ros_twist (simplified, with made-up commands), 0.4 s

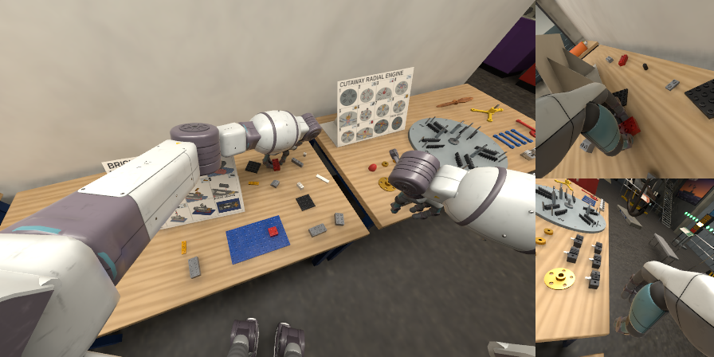R 490 -423 147, 0 0 -100, 1 -100 0, 43, tips 21 26 153, 30 89 154, 6 90 154. L 751 41 23, -1 0 -100, 24 -97 0, 26, tips 22 -36 152, 29 -82 154, 6 -82 154. Base. Camera 150 9 734, 58 7 -81, 12 -99 0

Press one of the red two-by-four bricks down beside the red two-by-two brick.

right_twist: {linear: {x: 0.000, y: 0.000, z: 0.000}, angular: {x: 0.00, y: 0.00, z: 0.00}}
right_gripper: {position: 0.043}
right_thumb: {thumb_x: 0.000, thumb_y: 0.000, thumb_z: 0.000}
right_index: {index_x: 0.000, index_y: 0.000, index_z: 0.000}
right_middle: {middle_x: 0.000, middle_y: 0.000, middle_z: 0.000}
left_twist: {linear: {x: -0.041, y: 0.003, z: 0.077}, angular: {x: 0.00, y: 0.00, z: -0.24}}
left_gripper: {position: 0.011}
left_thumb: {thumb_x: 0.000, thumb_y: 0.000, thumb_z: 0.000}
left_index: {index_x: 0.001, index_y: 0.002, index_z: 0.001}
left_middle: {middle_x: -0.001, middle_y: 0.005, middle_z: 0.000}
cmd_vel: {linear: {x: 0.000, y: 0.000}, angular: {z: 0.000}}
